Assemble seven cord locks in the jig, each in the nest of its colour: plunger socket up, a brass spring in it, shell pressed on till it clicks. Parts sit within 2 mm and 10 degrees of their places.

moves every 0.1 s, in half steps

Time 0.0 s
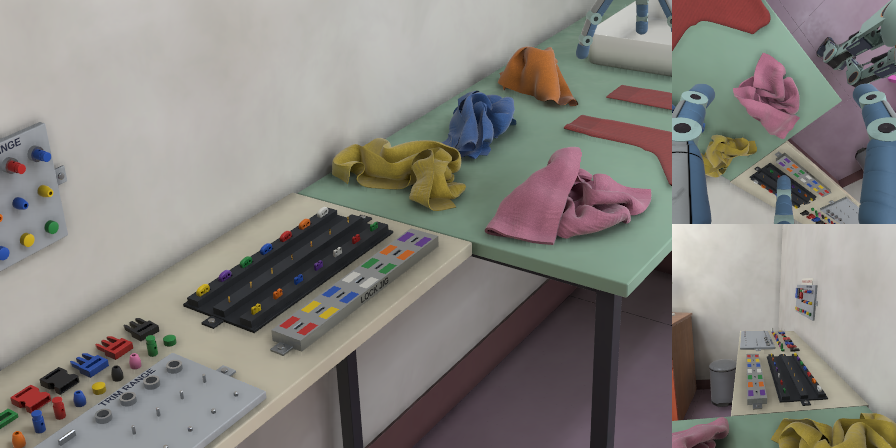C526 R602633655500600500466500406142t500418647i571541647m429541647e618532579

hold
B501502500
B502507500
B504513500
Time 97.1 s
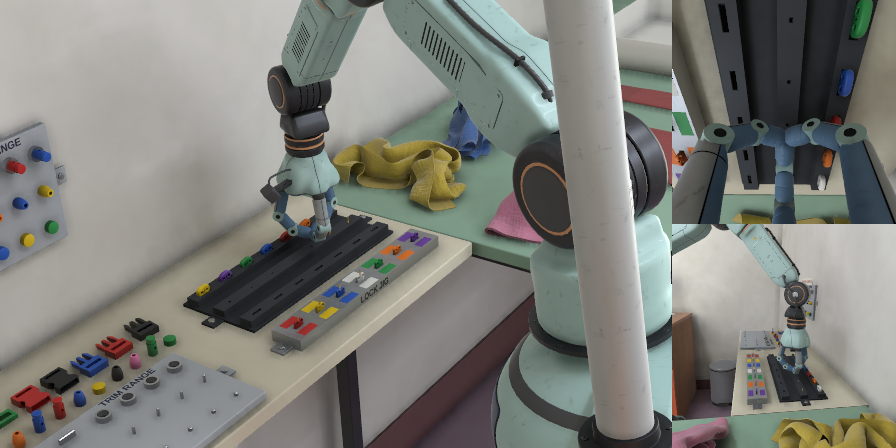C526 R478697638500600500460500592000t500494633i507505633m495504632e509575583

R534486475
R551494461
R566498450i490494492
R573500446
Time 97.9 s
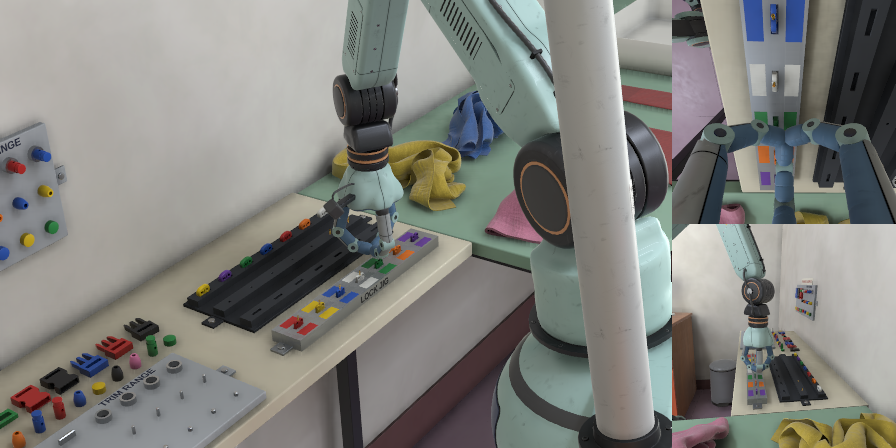C526 R501697620500600500460499592000t500494633i507505633m495503632e518560577

R510504493
hold
hold
hold
R502502499
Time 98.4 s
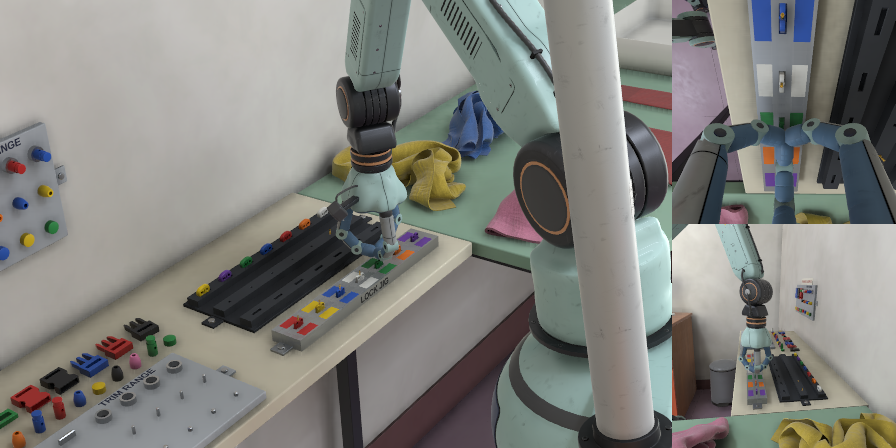C526 R502697620500600500460500592000t500494633i507505633m495503632e518560577

R506502498
R506502498
R502504499
hold
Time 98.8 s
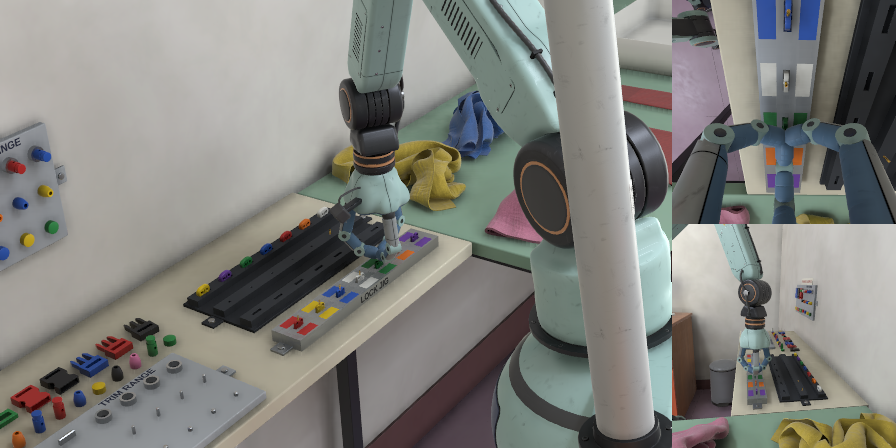C526 R503698619500600500460500592000t500494633i507505633m495503632e518560578

R500504500
R500506500
R500506500
R500504500
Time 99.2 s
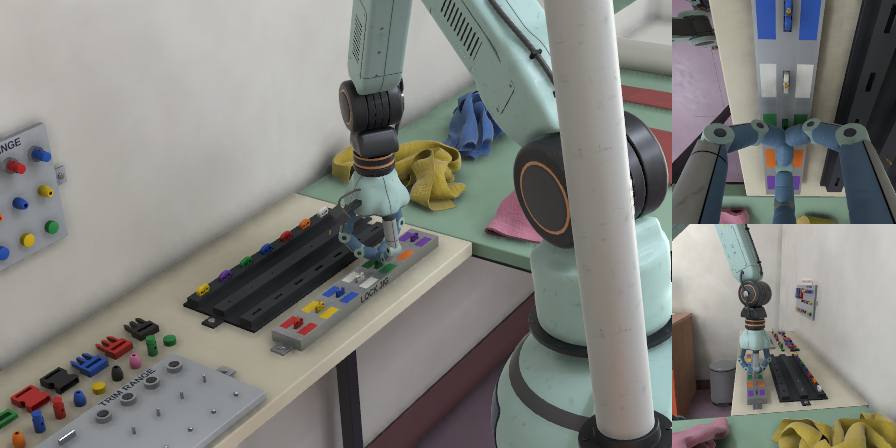C526 R503698619500600500460500592000t500494633i507505633m495503632e518561578

Rt500508494i489492490m507496494
Ri488492489m509495493
Rt500510493i487491488m510495492
hold
